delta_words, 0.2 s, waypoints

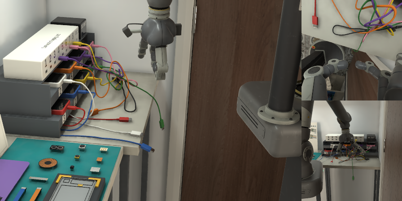R 39 475 1320, 2 100 9, -17 -8 98, 18, tips 0 -22 157, 30 124 157, 0 20 160, -30 124 157. Base. Camera 1415, 2 39 92, 100 -4 0

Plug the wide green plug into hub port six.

R right 5 down 25 away 18 tipnear 1 cw 12 open 1t500500501i500499501m500500500r500499501 B500500500
